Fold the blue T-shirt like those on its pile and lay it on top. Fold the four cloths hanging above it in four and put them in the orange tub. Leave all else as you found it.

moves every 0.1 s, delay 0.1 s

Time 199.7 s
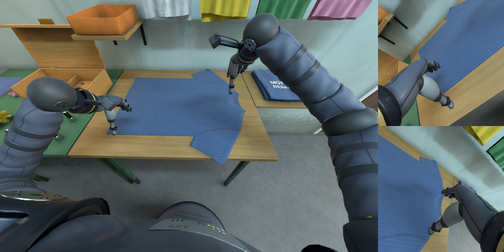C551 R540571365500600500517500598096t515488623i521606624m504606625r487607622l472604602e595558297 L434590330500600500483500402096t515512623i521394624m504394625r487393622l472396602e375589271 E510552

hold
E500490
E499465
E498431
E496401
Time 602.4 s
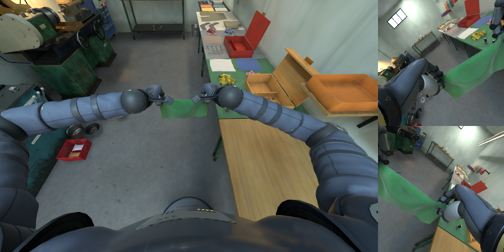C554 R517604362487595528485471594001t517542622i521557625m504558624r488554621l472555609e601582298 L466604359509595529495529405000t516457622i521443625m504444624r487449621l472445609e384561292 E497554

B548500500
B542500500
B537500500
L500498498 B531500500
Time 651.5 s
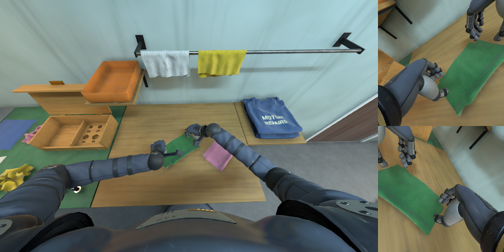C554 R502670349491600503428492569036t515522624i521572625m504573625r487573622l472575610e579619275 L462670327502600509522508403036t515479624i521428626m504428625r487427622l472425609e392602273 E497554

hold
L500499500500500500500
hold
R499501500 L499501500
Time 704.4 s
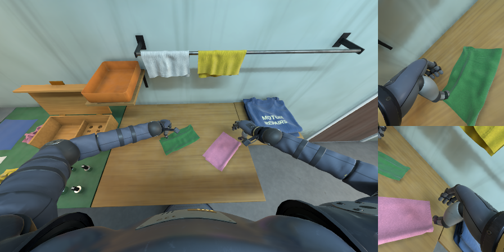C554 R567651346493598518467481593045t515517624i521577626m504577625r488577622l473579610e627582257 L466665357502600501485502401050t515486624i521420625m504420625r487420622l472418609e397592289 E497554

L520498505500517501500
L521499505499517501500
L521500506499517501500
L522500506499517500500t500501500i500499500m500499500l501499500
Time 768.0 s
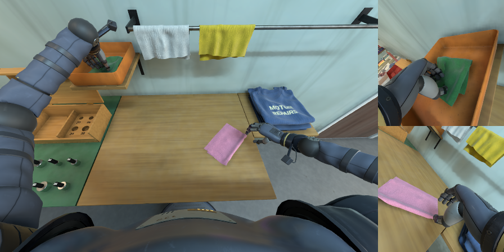C554 R578636332475592531441461571040t515520624i521574625m504574626r488575622l472577609e636560242 L399578395497597523576517438025t515473624i521432625m504432625r488432621l472430609e388559297 E497554

L500504500503499504500t500504501
L499504500502499503500t500507501i500497500m500497500r500496500l500497500
L498504501500498501500t500508500m500497500r500497500
L498505502498497499500t500510500i500496500m500496500r500496500l500496500
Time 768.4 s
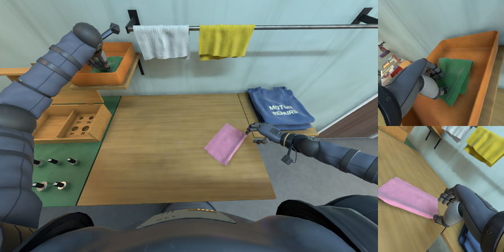C554 R578636332475592531441461571040t515520624i521574625m504574626r488575622l472577609e635560242 L399578394492596526576523440028t516474624i521430625m504430625r488430621l472428609e387559296 E497554

L497505503498497498500t499511500i500497500m500496500r500497500l500496500
L496504503498496498500t499513501i500496500m500496500r500496500l500496500
L496504502497496497500t499513501i500496500m500496500r500496500l500496500
L496505502497496497500t499514501i500495500m500496500r500496500l500496500
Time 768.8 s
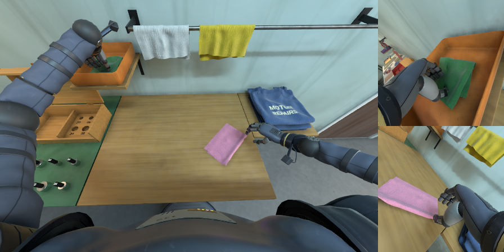C554 R578636332475592531441461571040t515520624i521574625m504574626r488575622l472577609e635560242 L397578395494597523581518444040t516481624i521425625m504425625r488425621l472423609e389558298 E497554

L496505502498496497500t499514500i500496500m500496500r500496500l500496500
L497505502498496498500t499514500i500496500m500496500r500496500l500496500
L497505502498497499500t499514500i500496500m500496500r500496500l500496500
L497505502498497499500t499513500i500496500m500496500r500495500l500496500
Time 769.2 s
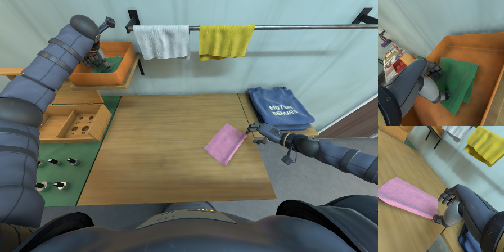C554 R578636332475592531441461571040t515520624i521574625m504574626r488575622l472577609e636560242 L396578396497598520584513448055t516491624i521420625m504420625r487420621l472417609e391558300 E497554

L497505502498496499500i500496500m500496500r500496500l501497500
L497505501499496499500t499511499i500495500m500495500r500495500l501495500
L497505501499497499500t499508499
L497505501499497499500t499507499i500495500m500495500r500495500l500496499
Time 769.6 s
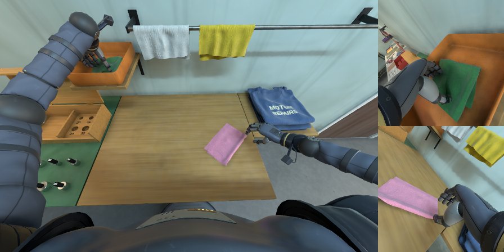C554 R578636331475592531441461571040t515520624i521574625m504574626r488575622l472577609e635560241 L395578396499598518587510452069t515499624i521415625m504415625r487415621l473412609e393557301 E497554

L497504501499497500500t499504499i500497500r500497500
L497504501500497500500i500497500m500497500r500497500l500498499
L498504501500498500500t499500500l500500501
Lt500494501i500503500m500501500r500506500l500505501
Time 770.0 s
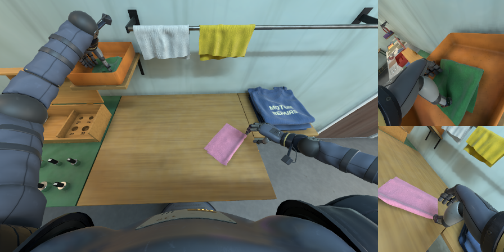C554 R578636331475592531441461571040t515520624i521574625m504574626r488575622l472577609e635560241 L394579396500598518589508456078t515504623i521411625m504411625r487411621l473409608e394556302 E497554

Lt500488502i500506500m500503500r500507500l500507501
Lt501482502i500508500m500505500l500505500
L498504501i500506500r500503500l499501499
Lt500490500m500503500r500503500l499500498
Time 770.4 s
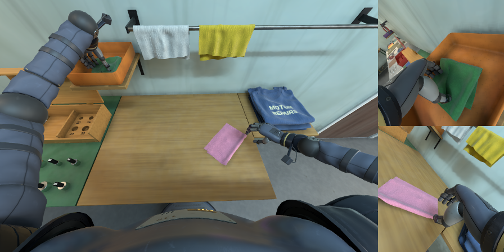C554 R578636332475592531441461571040t515520624i521574625m504574626r488575622l472577609e635560242 L394578396500598517589508456059t516491625i521419625m504415625r487417621l473419611e394556302 E497554

Lt499505499i500492500m500495500r500493500l500493498
L498504501t498508499l500491498
L498499500t498509499l499491498
L500493500i500499500m501500500r500499500l500498500
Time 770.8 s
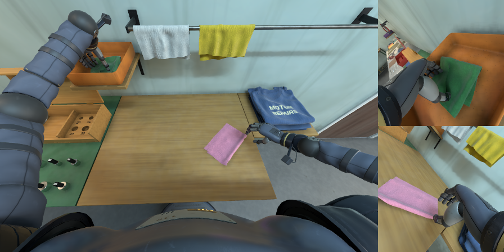C554 R578636331475592531441461571040t515520624i521574625m504574626r488575622l472577609e636560241 L393579396500598517589508456066t516493624i521412625m504411625r487412622l473412609e394556302 E497554

L501483500500501501500m500501500l500499500
L501474499500503501500t500497500i500503500m500503500r500502500l500501500
L503473498499509502500t501494501i500502500m500501500r500505500l500505500
L504477498499514504500t501496500m500502500r500502500l500502500e492488495
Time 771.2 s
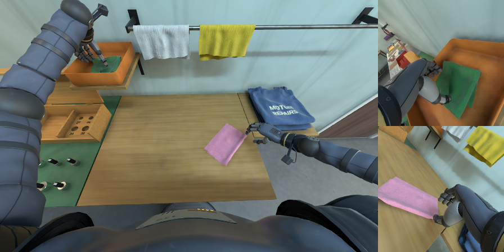C554 R578636331475592531441461571040t515520624i521574625m504574626r488575622l472577609e635560241 L394569396499599517586509450067t515495624i521413625m504413625r487413622l473412609e394552302 E497554

L505482498499516504500t500496500i500502500r500502500
L505485497499517504500t500492500i500505500m500503500r500501500l499500500
L505487497499518504500t500498500i500501500m500501500l500501500
L506488497499517504500t500493500i500504500m500503500r500503500l500503500
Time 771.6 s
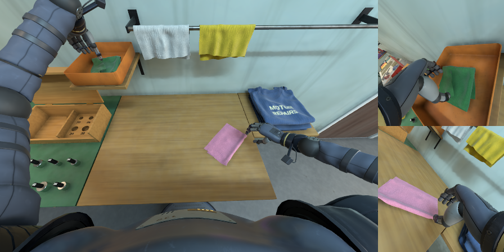C554 R578636331475592531441461571040t515520624i521574625m504574626r488575622l472577609e636560241 L396562395497599516570513430058t515489624i521417625m504415625r487415622l472414609e390549299 E497554

L505488497499517503500t500501500i500501500m500501500
L505488497499517503500t500494500i500504500m500502500r500503500l500503500
L504489496500517503500t500499500i500502500m500502500
L504490495501517503500t500497500m500501500r500503500l500503500
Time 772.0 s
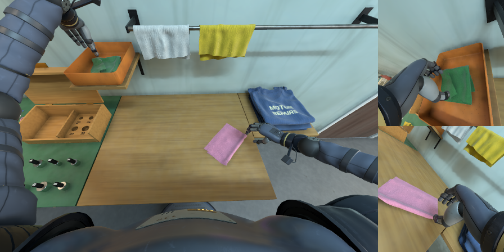C554 R578636331475592531441461571040t515520624i521574625m504574626r488575622l472577609e636560241 L398558393495599515552515416053t515486624i521419625m504416625r488418622l472417609e388549297 E497554

L504490495501518502500t500493500i500504500m500503500
L503491495501518502500t500498500i500503500m500505500r500503500l500503500
L503493495501516502500m500505500
L502495495501513502500t500499500i500502500m500501500r500502500l500502500
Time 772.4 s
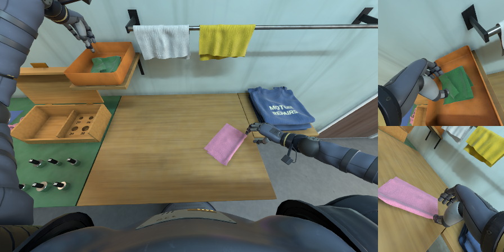C554 R578636331475592531441461571040t515520624i521574625m504574626r488575622l472577609e636560241 L400554391496598518525519405045t515482624i521423625m504421625r488421622l472420609e383549293 E497554

L502497496501510501500t500501500i500501500m500502500
L501498497501508500500t500497500i500502500m500501500r500501500
Lt500501500i501500500m500502500
L500499499i501500500
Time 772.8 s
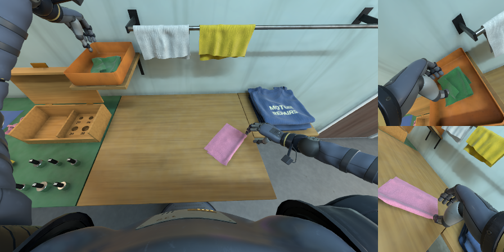C554 R578636331475592531441461571040t515520624i521574625m504574626r488575622l472577609e636560241 L401553390497598520514520403043t515481624i521424625m504423625r488423622l472421609e381550291 E497554

L500499500500500500500i500499500
hold
Li499500500
L500502500499503500500
L499504500499506500500t500501500l500499500e497498498
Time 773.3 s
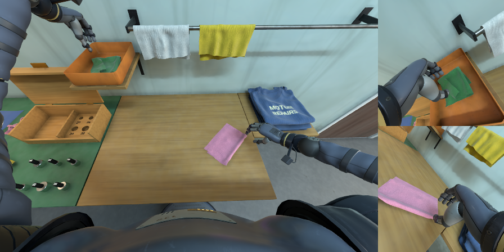C554 R578636331475592531441461571040t515520624i521574625m504574626r488575622l472577609e636560241 L401552390497598520514520403044t515483624i521423625m504423625r488423622l472421609e381550291 E497554

L498507501499510501500
L496509501498514501500i500499500m500499500r500499500
L496510501497516500500
L497510501497516501500t500501500
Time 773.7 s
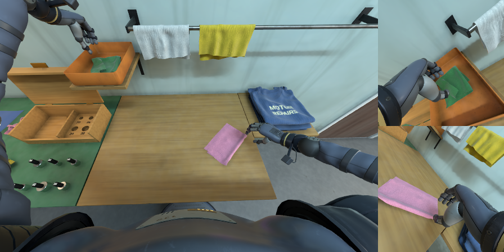C554 R578636331475592531441461571040t515520624i521574625m504574626r488575622l472577609e636560241 L400555390499598518499518402045t515483624i521424625m504423625r488423622l472420609e380550290 E497554

L498510501498515501500
L497510501498515501500i500499500m500499500l500499500
L497510501497516501500
L497510501497516500500t500501500r500499500
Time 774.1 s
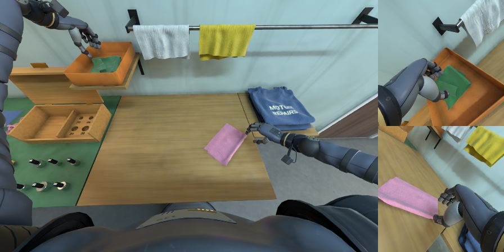C554 R578636331475592531441461571040t515520624i521574625m504574626r488575622l472577609e636560241 L399560390502599513473513405046t515484624i521422625m504422625r488422622l472420609e382551292 E497554

L497510501498515500500
L497510501498515501500t500501500i500499500m500499500r500499500l500499500
L497510500497516501500
L497509501497516501500t500501500r500499500
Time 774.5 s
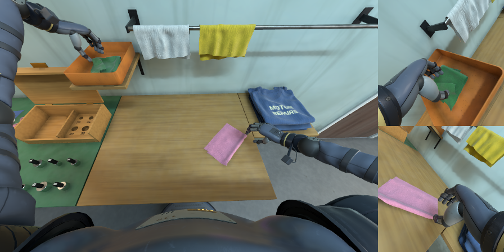C554 R578636331475592531441461571040t515520624i521574625m504574626r488575622l472577609e636560241 L397564391504600509451509413048t515485624i521422625m504421625r488421622l472419609e386550296 E497554

L498509501498514501500
L498508501498512501500
L498506500498510501500
L499504500499507501500
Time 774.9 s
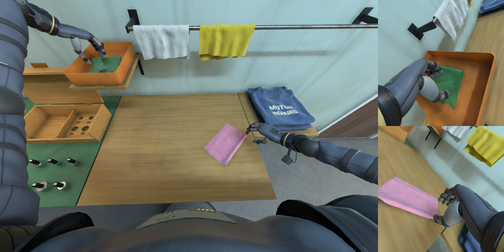C554 R578636331475592531441461571040t515520624i521574625m504574626r488575622l472577609e636560241 L396568391504600505436506423049t515485624i521421625m504421625r487420622l472419609e391548300 E497554

L499503500500504501500
hold
L499499500500500500500
hold
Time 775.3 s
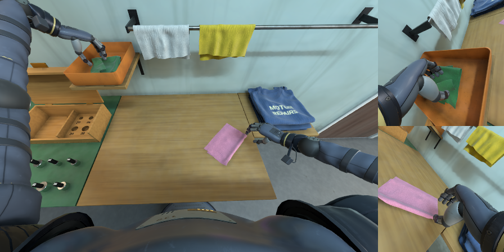C554 R578636331475592531441461571040t515520624i521574625m504574626r488575622l472577609e636560241 L396569391503600504431505428049t515485624i521421625m504421625r487420622l472419609e393546302 E497554

hold
L501501499499501501500i500499500l500499500
L501502499498503502500t500501500m500499500r500499500
L501502498497506504500i500499500
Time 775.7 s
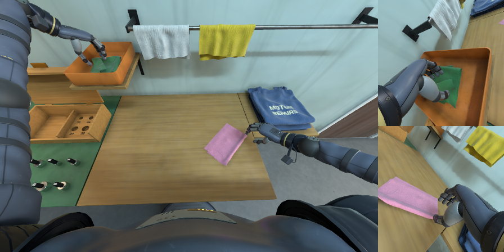C554 R578636331475592531441461571040t515520624i521574625m504574626r488575622l472577609e636560241 L396569391503600503430504428049t515485624i521421625m504421625r487420622l472419609e394545302 E497554

L501504498496507505500t500502500i500498500m500498500r500498500l500498500
L501506498495507505500
L502507497495507504500
L501508497497505503500
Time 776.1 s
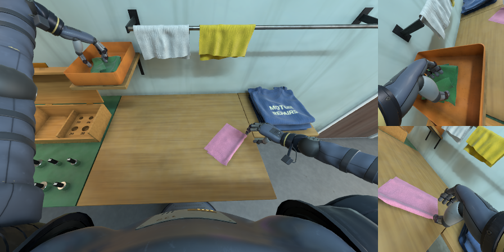C554 R578636331475592531441461571040t515520624i521574625m504574626r488575622l472577609e636560241 L396572390496600497423495436053t515487624i521419625m504419625r487419622l472416609e405537307 E497554

L500510498
L498510499
L498509499500500500500
L500507499
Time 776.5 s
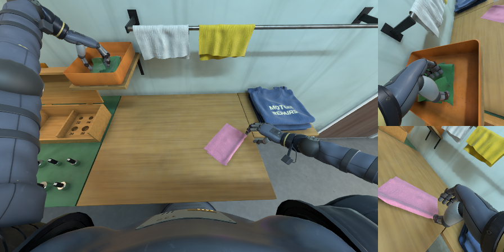C554 R578636331475592531441461571040t515520624i521574625m504574626r488575622l472577609e635560241 L396575389494600495421492439053t515487624i521419625m504419625r487418622l472416609e403540307 E497554

L501505500
hold
L500500500
hold
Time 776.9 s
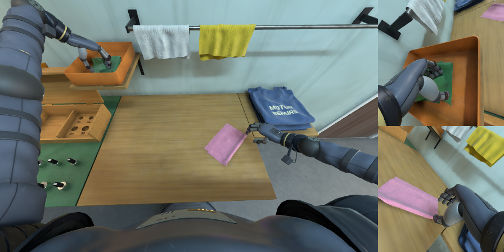C554 R578636331475592531441461571040t515520624i521574625m504574626r488575622l472577609e635560241 L396577389494600495421492439053t515487624i521419625m504419625r487418622l472416609e402542307 E497554

hold
L499500499
L498500499l501501500
L497500498
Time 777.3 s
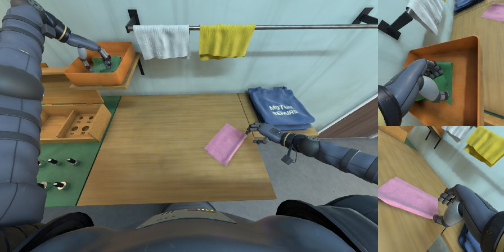C554 R578636331475592531441461571040t515520624i521574625m504574626r488575622l472577609e636560241 L396577389494600495421492439053t515487624i521419625m504419625r487418622l472416609e402542306 E497554

L496500497t501499500r500501500
L495500497i500501500m500501500
L495500497i500501500m500501500r500503500l500502500
L496498498t500495500i500503500r500506500l500505500
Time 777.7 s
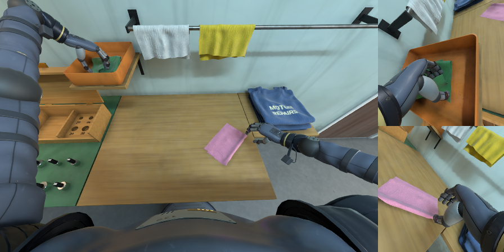C554 R578636331475592531441461571040t515520624i521574625m504574626r488575622l472577609e636560241 L394577388494600495421492439053t515487624i521419625m504419625r487419622l473417609e400543306 E497554

L496497498t500498500m500502500r500502500l500502500
L497496498t500495500i500503500r500504500l500504500
L497496498t499500500m500503500r500499500l500499500
L497495499t500496500i500502500m500501500r500504500l500504500
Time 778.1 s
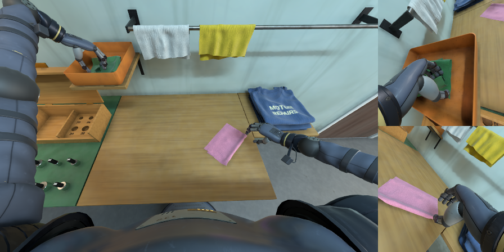C554 R578636331475592531441461571040t515520624i521574625m504574626r488575622l472577609e636560241 L392576387494600495421492439046t515483624i521422625m504421625r487424622l473422609e400542305 E497554

L497495499500499500500t500501500i500501500r500499500l499500500
L498496499500498500500m500501500l500499500
L498497499t500501500l500498500
L499497500500499500500
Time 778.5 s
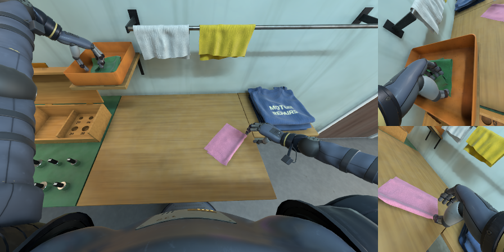C554 R578636331475592531441461571040t515520624i521574625m504574626r488575622l472577609e636560241 L391574386494600495422492438045t515483624i521424625m504422625r487424622l472422609e399541305 E497554

L499498500
hold
hold
L502496500t500501500i500499500m500499500r500499500l500499500
